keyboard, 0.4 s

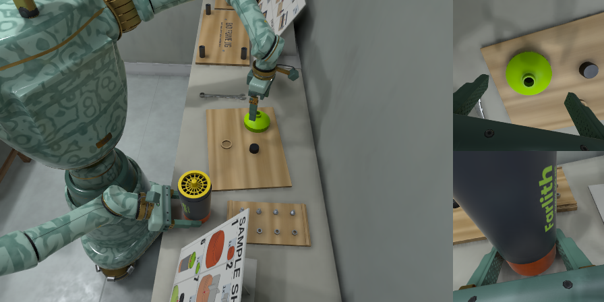R -68 761 391, 92 37 13, 14 1 -99, 69. L 120 687 727, 0 100 0, -41 0 -91, 110. Base. Camera 781, 2 79 62, 100 -2 0

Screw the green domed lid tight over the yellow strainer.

R> x10 L> f29 s1
